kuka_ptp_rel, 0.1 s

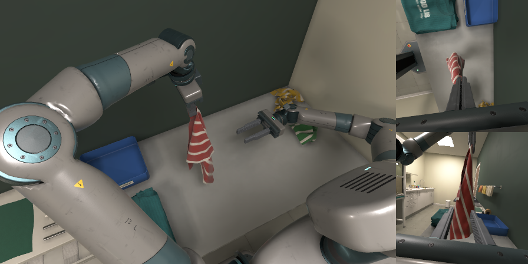R joints 49 56 -68 97 -15 56 -102, 544 -144 316, -5 100 2, 100 5 -3, 44. L joints 142 24 -121 103 -48 68 -29, 554 71 562, 12 -15 -98, 99 1 12, 2. Torso joints 860. Base. Camera 73 249 1119, 56 -23 -79, -42 -91 -4

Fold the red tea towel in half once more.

R: PTP_REL {A1 1.06, A2 -1.60, A3 -0.96, A4 -0.29, A5 -0.22, A6 0.28, A7 1.14}
R: GRIP(43.0)
L: GRIP(0.0)
